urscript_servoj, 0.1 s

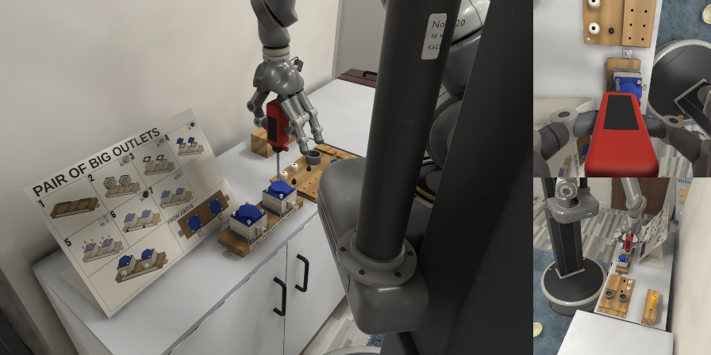R joints -67 28 -46 120 14 53 123, 470 226 231, -4 -4 -100, -69 -72 6, 35, tips 0 -33 159, 30 95 176, 0 25 159, -30 95 176. Torso joints 779. Base. Camera -335 336 674, 81 -8 -58, -10 -99 -1
servoj([-1.1639, 0.4909, -0.8050, 2.0903, 0.2495, 0.9244, 2.1457])
rq_move(197)
set_thumb([0.000, -0.033, 0.159])
set_index([0.030, 0.095, 0.176])
set_middle([0.000, 0.025, 0.159])
set_ring([-0.030, 0.095, 0.176])
set_torso([0.779])
set_base([0.000, 0.000, 0.0000])

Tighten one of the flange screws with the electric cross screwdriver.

servoj([-1.1526, 0.5039, -0.7934, 2.0921, 0.2688, 0.9091, 2.1377])
rq_move(221)
set_thumb([0.000, -0.013, 0.148])
set_index([0.030, 0.094, 0.177])
set_middle([0.000, -0.004, 0.143])
set_ring([-0.030, 0.094, 0.176])
set_base([0.000, 0.000, 0.0003])
